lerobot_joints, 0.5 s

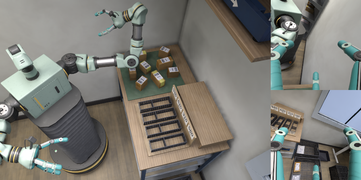R joints 73 56 -27 132 -128 88 -80, 484 -181 484, 73 58 -35, 61 -79 -5, 142, tips 0 -82 147, 71 41 147, -71 41 147. L joints 86 42 26 89 -48 154 -67, 102 458 569, -72 -54 -43, -59 15 80, 119, tips 0 68 146, 58 -34 147, -58 -34 147. Torso joints 386. Base. Camera 864 -149 1317, -36 43 -83, 77 64 -1
{"right_j1.pos": 72.8, "right_j2.pos": 56.1, "right_j3.pos": -26.6, "right_j4.pos": 132.1, "right_j5.pos": -127.9, "right_j6.pos": 87.7, "right_j7.pos": -80.5, "right_grip.pos": 100, "right_thumb_x.pos": 0.0, "right_thumb_y.pos": -81.8, "right_thumb_z.pos": 146.7, "right_index_x.pos": 70.7, "right_index_y.pos": 40.8, "right_index_z.pos": 146.7, "right_middle_x.pos": -70.7, "right_middle_y.pos": 40.8, "right_middle_z.pos": 146.7, "left_j1.pos": 86.2, "left_j2.pos": 41.7, "left_j3.pos": 25.8, "left_j4.pos": 88.9, "left_j5.pos": -48.3, "left_j6.pos": 154.1, "left_j7.pos": -67.1, "left_grip.pos": 84, "left_thumb_x.pos": 0.0, "left_thumb_y.pos": 67.7, "left_thumb_z.pos": 146.4, "left_index_x.pos": 58.5, "left_index_y.pos": -33.8, "left_index_z.pos": 146.7, "left_middle_x.pos": -58.5, "left_middle_y.pos": -33.8, "left_middle_z.pos": 146.8, "t1.pos": 386.2, "forward.pos": 0.0, "left.pos": 0.0, "turn_left.pos": 0.0}

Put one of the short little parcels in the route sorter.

{"right_j1.pos": 73.2, "right_j2.pos": 56.0, "right_j3.pos": -26.7, "right_j4.pos": 132.0, "right_j5.pos": -127.8, "right_j6.pos": 88.0, "right_j7.pos": -80.5, "right_grip.pos": 100, "right_thumb_x.pos": 0.0, "right_thumb_y.pos": -81.8, "right_thumb_z.pos": 146.7, "right_index_x.pos": 70.7, "right_index_y.pos": 40.8, "right_index_z.pos": 146.8, "right_middle_x.pos": -70.7, "right_middle_y.pos": 40.8, "right_middle_z.pos": 146.8, "left_j1.pos": 83.8, "left_j2.pos": 41.0, "left_j3.pos": 36.2, "left_j4.pos": 75.9, "left_j5.pos": -18.7, "left_j6.pos": 146.0, "left_j7.pos": -47.4, "left_grip.pos": 84, "left_thumb_x.pos": 0.0, "left_thumb_y.pos": 67.0, "left_thumb_z.pos": 146.5, "left_index_x.pos": 58.9, "left_index_y.pos": -34.2, "left_index_z.pos": 147.0, "left_middle_x.pos": -58.9, "left_middle_y.pos": -34.2, "left_middle_z.pos": 147.0, "t1.pos": 384.2, "forward.pos": 0.0, "left.pos": 0.0, "turn_left.pos": 0.0}
